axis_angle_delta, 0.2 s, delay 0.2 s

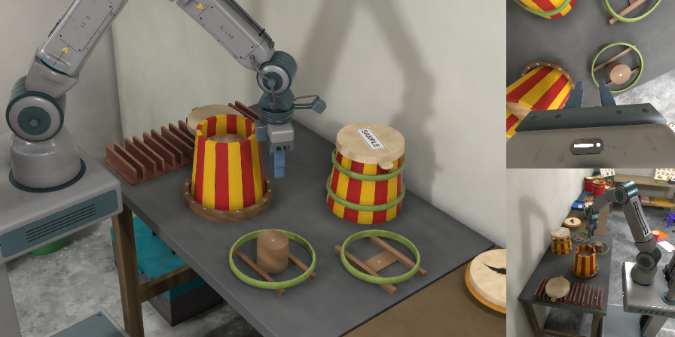R 428 -346 192, 3 -1 -100, -48 -88 -1, 30. Camera -479 -1368 1071, 53 65 -54, 77 -63 1

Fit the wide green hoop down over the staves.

position: -4.8 -10.3 -5.0; rotation: 0.00 0.07 1.00 18.3
